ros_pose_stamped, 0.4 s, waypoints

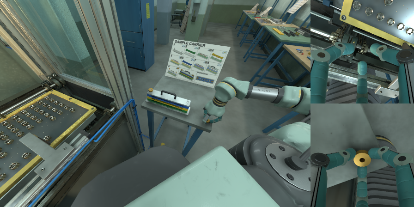R 263 -465 17, 0 0 -100, -95 33 0, 25, tips 0 -21 146, 18 10 145, -18 10 146. L 349 470 226, 0 0 -100, 100 2 0, 32, tips 0 24 147, 21 -12 147, -20 -12 147. Base. Head -27 47. Camera 94 -36 530, 61 -31 -73, -45 -89 0
right_pose: {position: {x: 0.2631, y: -0.4651, z: 0.0169}, orientation: {x: -0.580, y: 0.814, z: -0.001, w: 0.001}}
right_gripper: {position: 0.0251}
right_thumb: {thumb_x: 0.0000, thumb_y: -0.0207, thumb_z: 0.1457}
right_index: {index_x: 0.0181, index_y: 0.0101, index_z: 0.1455}
right_middle: {middle_x: -0.0176, middle_y: 0.0100, middle_z: 0.1456}
left_pose: {position: {x: 0.3490, y: 0.4699, z: 0.2256}, orientation: {x: -0.700, y: -0.715, z: 0.002, w: 0.001}}
left_gripper: {position: 0.0318}
left_thumb: {thumb_x: 0.0000, thumb_y: 0.0243, thumb_z: 0.1468}
left_index: {index_x: 0.0208, index_y: -0.0118, index_z: 0.1470}
left_middle: {middle_x: -0.0205, middle_y: -0.0116, middle_z: 0.1468}
base: {forward: 0.0000, left: 0.0000, turn_left: 0.000}
head: {pan: -0.468, tilt: 0.821}

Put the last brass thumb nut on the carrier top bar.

right_pose: {position: {x: 0.2632, y: -0.4647, z: 0.0287}, orientation: {x: -0.594, y: 0.804, z: 0.000, w: 0.001}}
right_gripper: {position: 0.0103}
right_thumb: {thumb_x: 0.0000, thumb_y: -0.0168, thumb_z: 0.1442}
right_index: {index_x: 0.0117, index_y: 0.0070, index_z: 0.1423}
right_middle: {middle_x: -0.0121, middle_y: 0.0076, middle_z: 0.1432}
left_pose: {position: {x: 0.3489, y: 0.4699, z: 0.2256}, orientation: {x: -0.700, y: -0.715, z: 0.003, w: 0.000}}
left_gripper: {position: 0.0314}
left_index: {index_x: 0.0208, index_y: -0.0117, index_z: 0.1470}
left_middle: {middle_x: -0.0199, middle_y: -0.0111, middle_z: 0.1460}
base: {forward: -0.0001, left: 0.0001, turn_left: 0.001}
